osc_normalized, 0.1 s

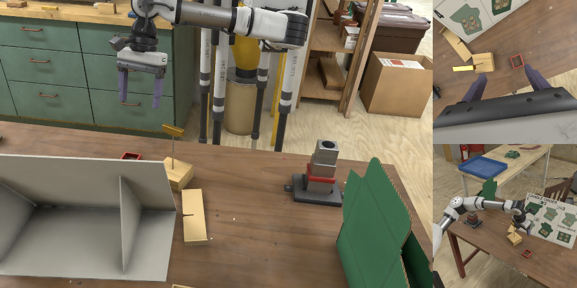R 583 -509 207, 24 -17 -96, -56 -83 0, 82. Base. Camera 1378 -547 609, -79 24 -56, 26 96 5

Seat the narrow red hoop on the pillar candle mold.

[-0.028, -0.051, -0.124, -0.001, 0.002, 0.040, -0.49, 0.000, 0.000, 0.000]
